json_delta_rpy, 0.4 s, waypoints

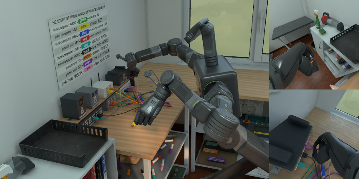R 515 -589 127, 30 -11 -95, -38 -92 -1, 0, tips 14 41 108, 18 55 109, 7 45 63, -10 43 55, -22 42 51. L 398 334 269, 35 -22 -91, -53 -85 0, 7, tips 17 -31 107, 18 -62 108, 6 -43 74, -10 -40 66, -22 -39 60. Base. Camera 330 1513 907, 7 -92 -38, -100 -5 -6

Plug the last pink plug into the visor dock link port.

{"right": {"position": {"x": 9.7, "y": 0.4, "z": 3.8}, "rotation": {"roll": -1.6, "pitch": -3.8, "yaw": 0.6}, "thumb": {"thumb_x": 9.2, "thumb_y": 27.9, "thumb_z": -26.7}, "index": {"index_x": 7.4, "index_y": -30.0, "index_z": -27.3}, "middle": {"middle_x": 0.0, "middle_y": 1.0, "middle_z": -0.6}, "ring": {"ring_x": -0.1, "ring_y": 0.0, "ring_z": -0.1}, "little": {"little_x": 0.6, "little_y": 0.0, "little_z": -0.5}}, "left": {"position": {"x": 1.5, "y": 0.2, "z": -0.7}, "rotation": {"roll": -0.1, "pitch": 0.1, "yaw": 0.0}, "thumb": {"thumb_x": -0.2, "thumb_y": -0.1, "thumb_z": -0.1}, "index": {"index_x": 0.5, "index_y": -0.5, "index_z": 0.1}, "middle": {"middle_x": -0.2, "middle_y": -0.3, "middle_z": -0.6}, "ring": {"ring_x": -0.2, "ring_y": -0.1, "ring_z": 0.4}, "little": {"little_x": 0.2, "little_y": 0.1, "little_z": 0.0}}, "base": {"forward": -0.1, "left": 0.0, "turn_left": 0.0}}
